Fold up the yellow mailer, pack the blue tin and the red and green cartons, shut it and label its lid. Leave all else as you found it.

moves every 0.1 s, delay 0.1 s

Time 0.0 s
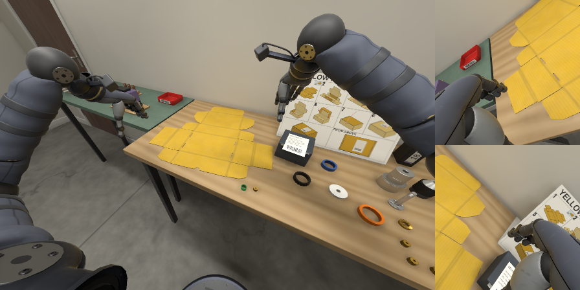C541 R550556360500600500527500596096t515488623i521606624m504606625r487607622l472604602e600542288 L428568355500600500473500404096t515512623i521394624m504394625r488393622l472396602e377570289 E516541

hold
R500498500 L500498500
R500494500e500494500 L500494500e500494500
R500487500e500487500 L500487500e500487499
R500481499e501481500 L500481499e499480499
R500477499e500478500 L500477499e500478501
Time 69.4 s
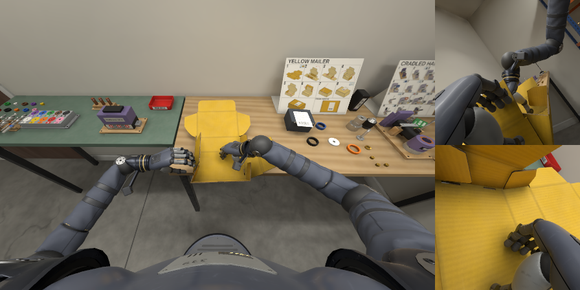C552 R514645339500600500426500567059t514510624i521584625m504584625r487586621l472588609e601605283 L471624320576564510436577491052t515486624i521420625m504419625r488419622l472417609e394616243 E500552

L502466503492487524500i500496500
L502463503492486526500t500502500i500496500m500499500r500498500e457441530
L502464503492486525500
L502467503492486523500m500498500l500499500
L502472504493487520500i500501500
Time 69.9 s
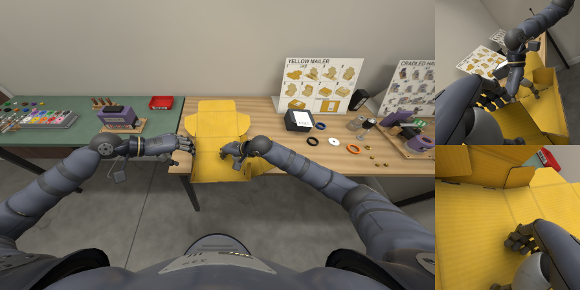C552 R514645339500600500426500567059t514510624i521584625m504584625r487586621l472588609e601605283 L470607320538592513415540465057t515489624i521415625m504418625r488417622l472415609e375593254 E500552

L501478505495490516500i500502500
L500488504497494509500
hold
Li500501500
hold
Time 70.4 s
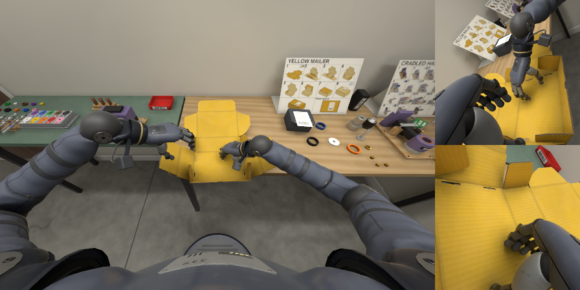C552 R514645339500600500426500567059t514511624i521584625m504584625r487586621l472588609e601605283 L469600321518598510414521453057t515489624i521417625m504417625r488417622l472414609e377588268 E500552

L501500502
Lt500505501i500494500m500498500
Lt499519499i500478495m500486498r500492499l500497499
Lt498533493i500464488m500471493r500482498l499486495
Lt499538485i500465486m500462487r500463489l499475488
Lt501530484i500473486m500467485r500463485l498469480
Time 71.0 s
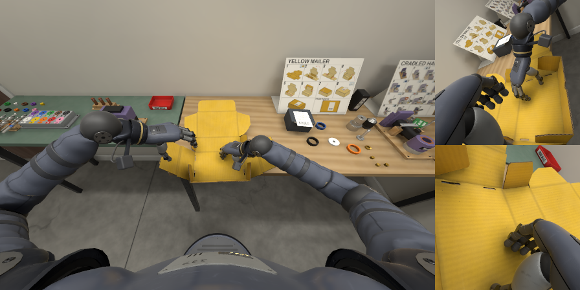C552 R514645339500600500426500567059t514511624i521584625m504584625r487586621l472588609e601605283 L470600321519598510414521453090t514506623i521397621m504404624r488409621l472410608e377588268 E500552

Lt499516488m500480489r500474487l499475481
Lt501506494m500491494r500488493
Lt501502497r500494496l499493492
L500501503499499500500
L501504509495494498500
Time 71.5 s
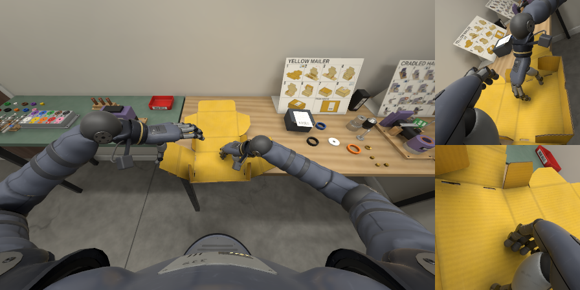C552 R514645339500600500426500567059t514511624i521584625m504584625r487586621l472588609e601605283 L470600321519598510414521453096t515536607i521370607m504370608r488371606l470377585e377588268 E500552

L502507516489487495500
L503509522484481492500
L502510526482478490500
L502511527481477490500
L502512527481476490500
